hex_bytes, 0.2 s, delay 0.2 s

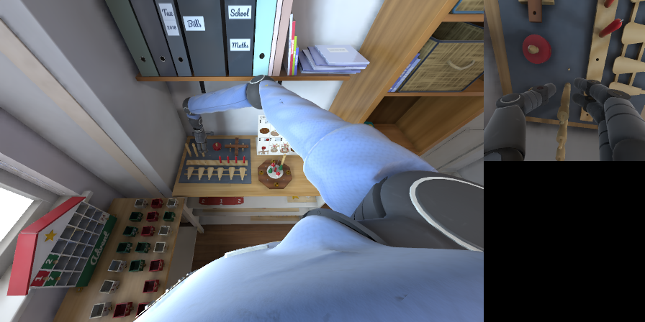R -266 869 771, 1 100 10, -1 10 -100, 30, tips 0 -27 177, 15 26 178, -15 26 178. Base. Head -23 53. Camera 980, 0 80 60, 100 0 0

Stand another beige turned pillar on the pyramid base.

79F807804800800800CCA800800800800800800800800800800800800800800
